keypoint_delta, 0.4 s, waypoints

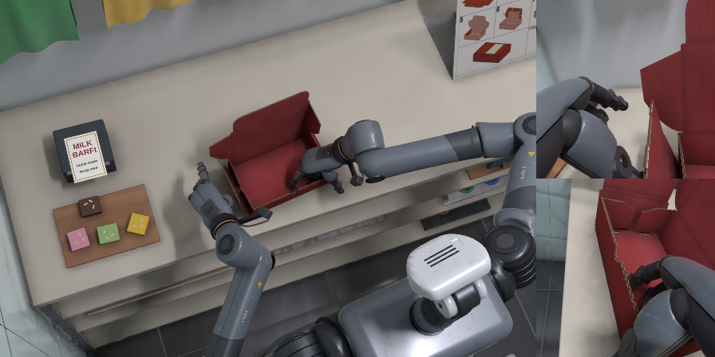R 228 1758 632, 9 97 -23, -97 14 20, 70, tips 17 -13 122, 29 103 124, 6 44 75, -13 40 67. L -10 1674 592, 11 82 56, 76 29 -58, 64, tips 18 6 124, 29 -105 124, 6 -44 75, -13 -40 66. Base. Camera 1779, 6 94 34, 100 -6 0

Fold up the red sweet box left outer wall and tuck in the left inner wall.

R496527498509488498541500490t500500499i499487502m500500499r500500500 L499501507506502492498501500t501506499i500499500m500500500r500500500 B500500500
